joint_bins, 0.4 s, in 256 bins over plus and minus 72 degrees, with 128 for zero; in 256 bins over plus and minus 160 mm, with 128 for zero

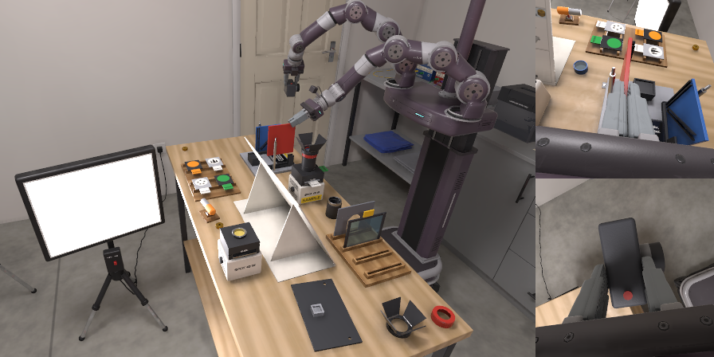R joints 27 38 14 77 -33 50 -81, 461 -501 258, -11 -41 -91, -97 25 1, 41. L joints -41 53 22 67 70 -38 139, 621 -129 214, 87 0 -49, 1 -100 0, 5. Torso joints 812. Base. Camera 1257 1128 810, -33 -78 -53, -93 37 4

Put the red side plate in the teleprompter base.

128 128 128 128 128 128 128 85 128 134 130 123 125 127 132 0 128 128 128 128
